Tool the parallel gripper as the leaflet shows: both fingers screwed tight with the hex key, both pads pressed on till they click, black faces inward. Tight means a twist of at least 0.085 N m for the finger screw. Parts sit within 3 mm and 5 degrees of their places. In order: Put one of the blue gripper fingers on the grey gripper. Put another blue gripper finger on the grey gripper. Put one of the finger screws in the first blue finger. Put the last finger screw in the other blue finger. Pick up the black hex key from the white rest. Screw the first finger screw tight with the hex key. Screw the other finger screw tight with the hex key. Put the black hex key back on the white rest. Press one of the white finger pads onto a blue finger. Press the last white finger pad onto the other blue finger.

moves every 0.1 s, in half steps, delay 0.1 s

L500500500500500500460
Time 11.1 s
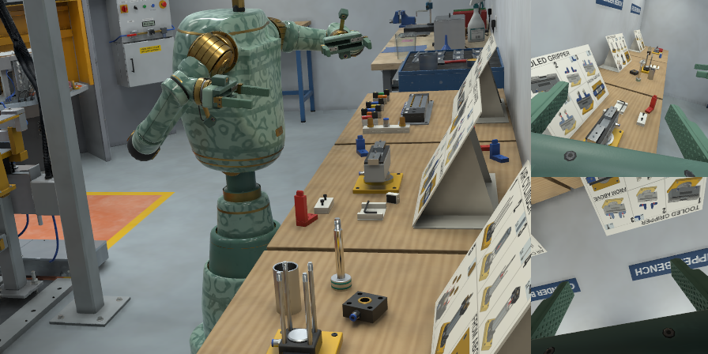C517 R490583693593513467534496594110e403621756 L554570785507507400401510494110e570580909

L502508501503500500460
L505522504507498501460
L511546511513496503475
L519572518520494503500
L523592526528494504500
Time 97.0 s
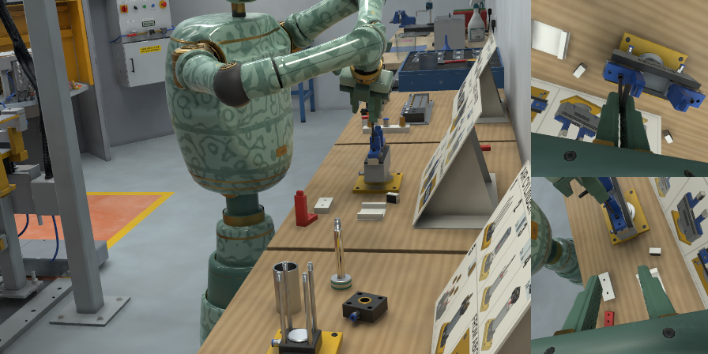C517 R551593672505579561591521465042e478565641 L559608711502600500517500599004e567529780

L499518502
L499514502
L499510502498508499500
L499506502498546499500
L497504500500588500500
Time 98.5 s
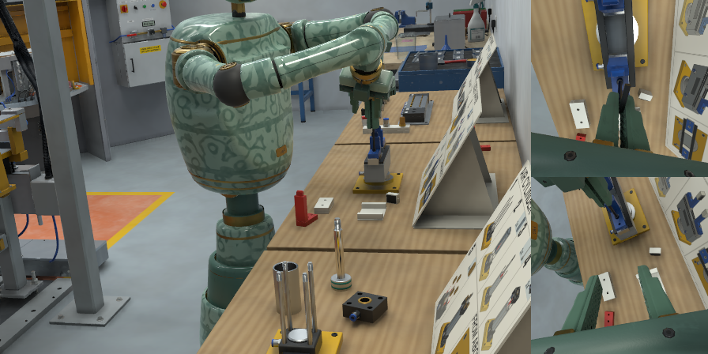C517 R551593672505579561591521465042e478565641 L559612711498600498577500436004e577554783

L498506503500612500500
L498506503502612501500
L498506503502614501500
L498506503500614503500
L498506503502612501500
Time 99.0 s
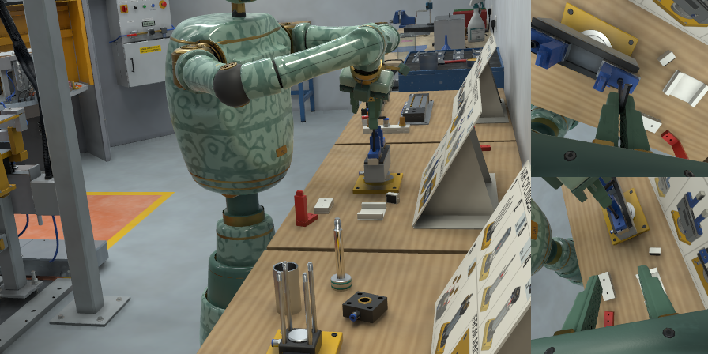C517 R551593672505579561591521465042e478565641 L559612711498600500484500401004e577563782

L498506503502612501500
L498504503502612501500
L499502504500608500500
L499502504500584500500
L498500503502550501500
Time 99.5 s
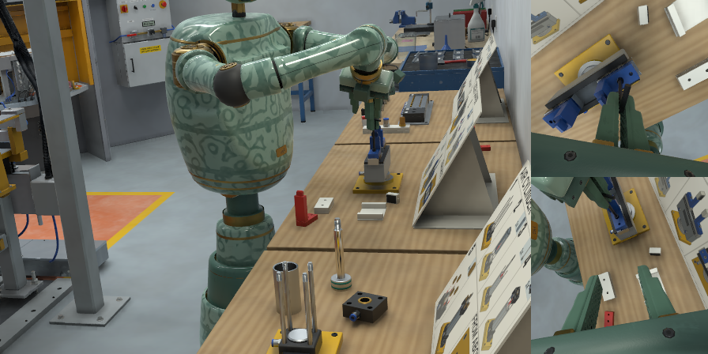C517 R551593672505579561591521465042e478565641 L559612711499600502412500452004e575572780

L498490503
L499480502500496500500
L499472502497480498500
L500476500495466494500
L500486500495436494500e505476504
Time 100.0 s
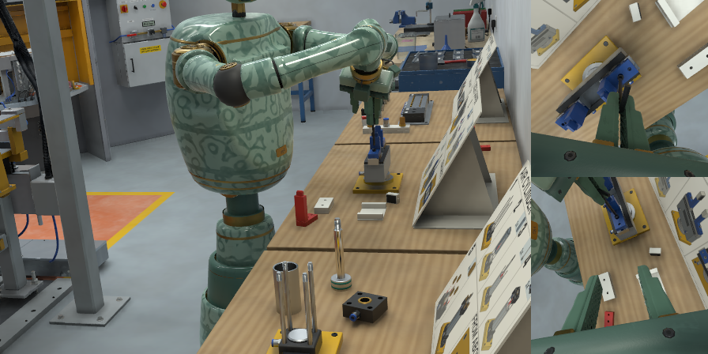C517 R551593672505579561591521465042e478565641 L559608711501600501407501463004e575571780

L500494500497406498500
L500498500497392500500
L500498500497392500500
L500498500497392500500
L500498500497390500500
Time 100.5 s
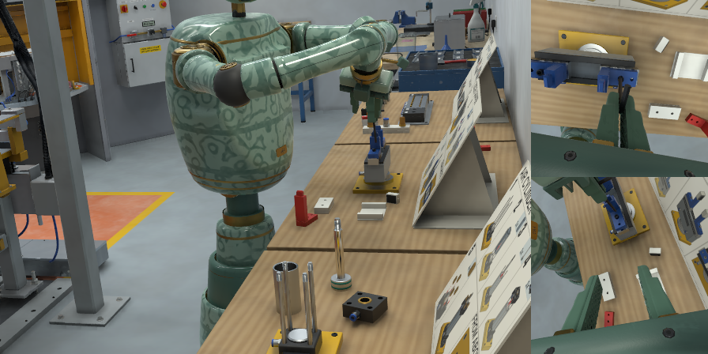C517 R551593672505579561591521465042e478565641 L559607711503600500470501405004e577562781

L500498500497390500500
L499498502497390500500
L499496502496390502500
L500496500496390502500
L500498500499390502500
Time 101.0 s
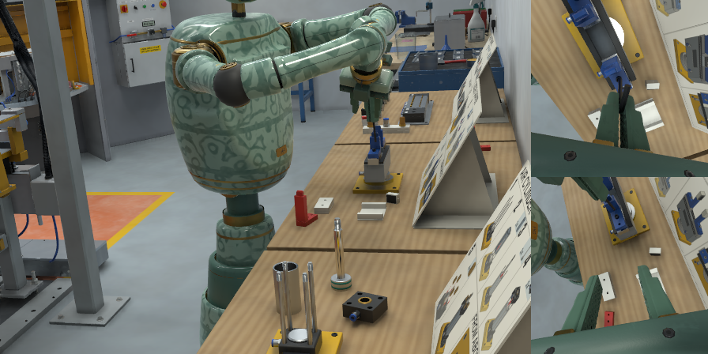C517 R551593672505579561591521465042e478565641 L559607711503600499566497425004e576550782

L500498500499390502500
L498498499497390500500
L499498502497390500500
L499498502496390502500
L500496500496392502500
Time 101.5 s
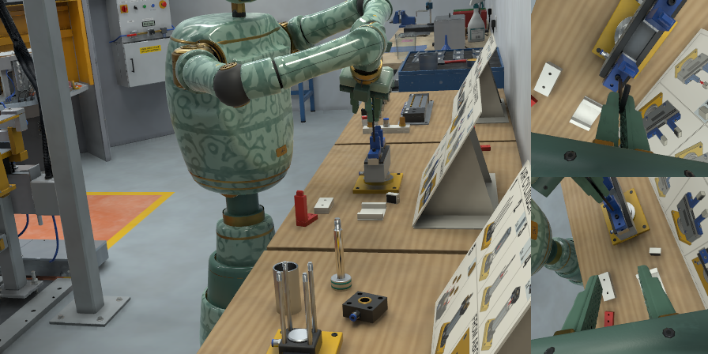C517 R551593672505579561591521465042e478565641 L559608711503600500598497518004e573539782

L500498500498392503500
L498498499498392503500
L500498500497390500500
L499498502497398500500e485478496
L499498502499436502500
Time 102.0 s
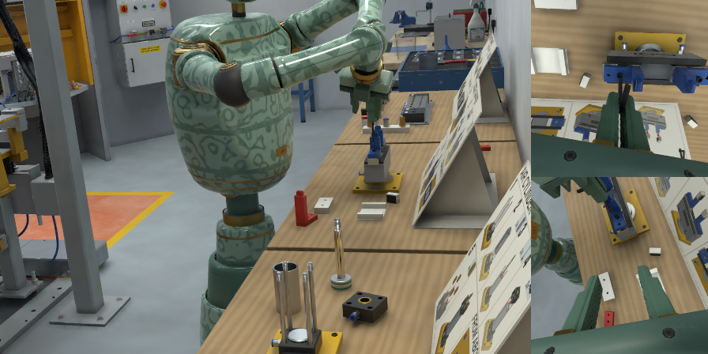C517 R551593672505579561591521465042e478565641 L559607711503600500536499593004e567529780

L499498502499476502500
hold
hold
L500508500501500498500
L500518500500498497500
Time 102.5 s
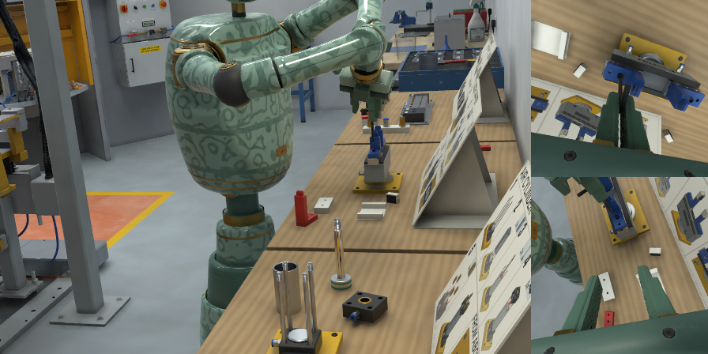C517 R551593672505579561591521465042e478565641 L559607711502600499517500598004e566528780

L500520500500498497500
L499516502
L499512502
L499510502500506500500
L499506502500542500500
